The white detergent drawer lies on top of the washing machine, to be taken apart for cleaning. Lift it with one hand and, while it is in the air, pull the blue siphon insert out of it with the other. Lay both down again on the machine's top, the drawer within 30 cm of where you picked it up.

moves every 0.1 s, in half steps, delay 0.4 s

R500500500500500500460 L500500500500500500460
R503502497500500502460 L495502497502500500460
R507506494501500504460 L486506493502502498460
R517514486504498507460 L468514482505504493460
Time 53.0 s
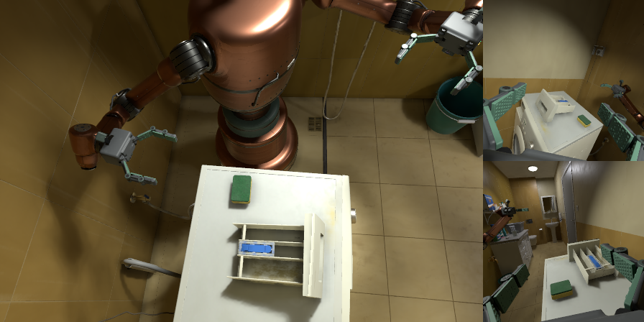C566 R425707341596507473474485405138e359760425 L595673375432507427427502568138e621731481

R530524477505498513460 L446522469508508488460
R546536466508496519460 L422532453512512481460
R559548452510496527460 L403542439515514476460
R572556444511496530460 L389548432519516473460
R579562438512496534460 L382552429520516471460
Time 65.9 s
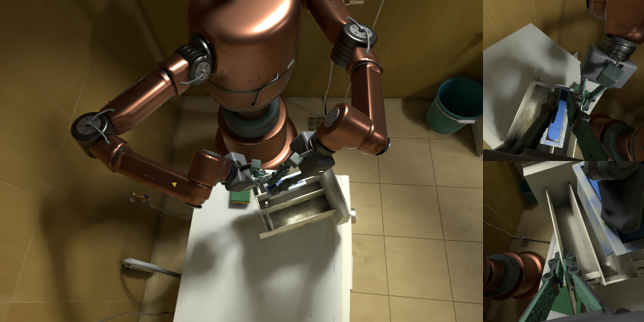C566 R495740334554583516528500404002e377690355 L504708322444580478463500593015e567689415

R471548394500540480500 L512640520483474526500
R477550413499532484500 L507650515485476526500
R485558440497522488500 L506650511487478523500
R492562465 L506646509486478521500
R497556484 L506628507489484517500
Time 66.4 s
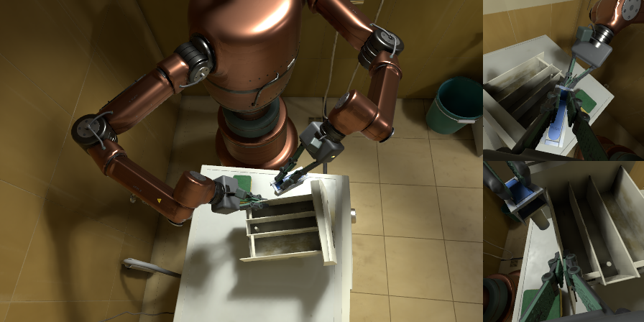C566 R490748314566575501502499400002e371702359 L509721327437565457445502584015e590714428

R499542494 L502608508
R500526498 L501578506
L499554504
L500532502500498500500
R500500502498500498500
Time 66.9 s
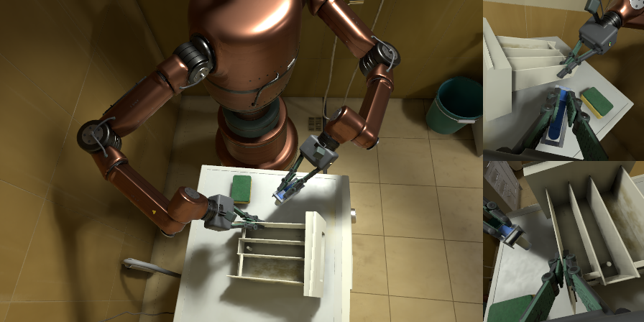C566 R487759304570571493490500401002e371711360 L511748329436552444434500575015e594739440

hold
hold
hold
hold
R500498502500500500518 L500498502500500500523
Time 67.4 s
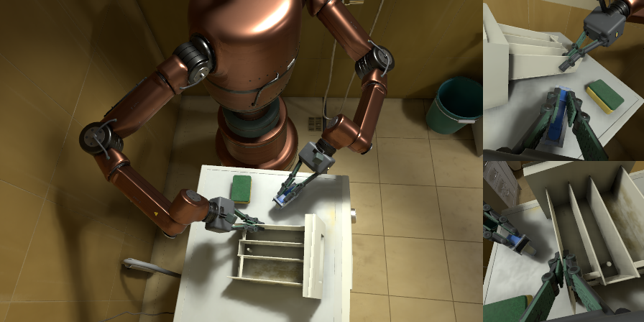C566 R487761304570571492490499401002e371712360 L511757329436551442433500574015e593743442

hold
hold
hold
hold
hold
R500496502 L500494502500500500532
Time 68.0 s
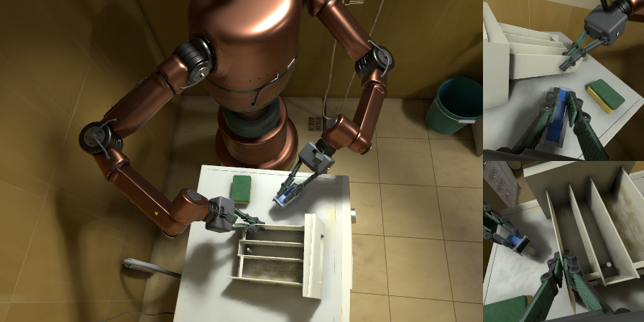C566 R487761304569572492490499401013e371711360 L511757329436551442433500574025e593743442

R500488502 L503486503
R494478501 L508472509
R484466501 L514452515
R466452505 L522436528505500495500
R448438507 L529420541512500487500
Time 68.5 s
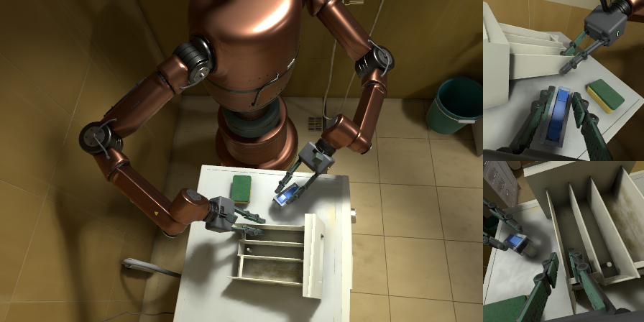C566 R487761304570571492490499401024e371711360 L511757329436551442433500574042e594743442

R434422508500500500536 L534410554520500477500
R428408509 L541402565527500472500
R430400509 L541402569528500469500
R438398507 L539410565528500469500
R452410506 L532424554523500475500
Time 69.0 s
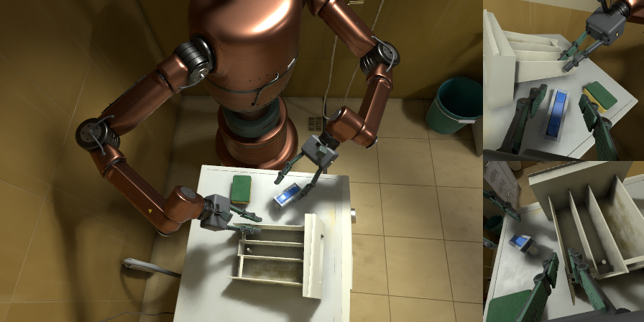C566 R482754304570571492489499401024e367708364 L514747333438554444433500574070e599733442

R466430503 L525444542518502480500
R478454503 L516464527514502487500
hold
hold
hold
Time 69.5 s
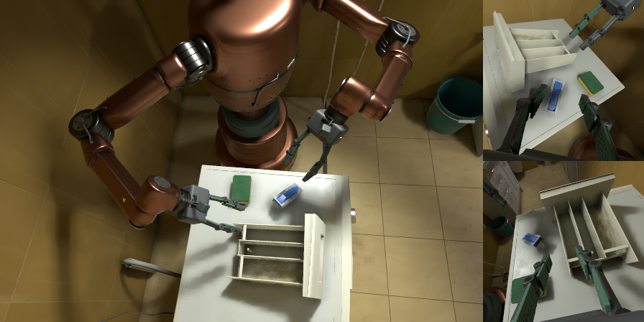C566 R471736306570571491489498401060e362708370 L521730345450573453433501574070e604710440

hold
hold
hold
hold
hold
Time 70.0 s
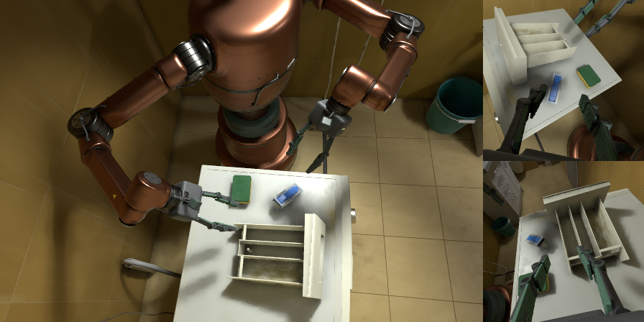C566 R469732306570571492490499401060e362708370 L523727347453577457433500574070e604707440

hold
hold
hold
hold
hold
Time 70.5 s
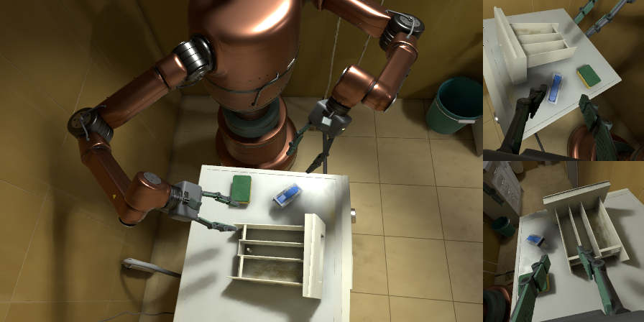C566 R469732306570571492490499401060e362708370 L523727347453577457433500574070e604707440

hold
hold
hold
hold
hold
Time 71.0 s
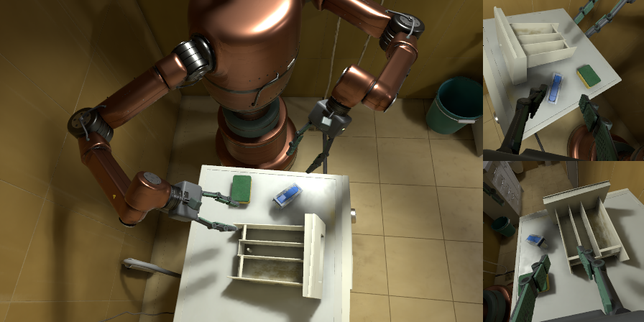C566 R469732306570571492490499401060e362708370 L523727347453577457433500574070e604707440

done
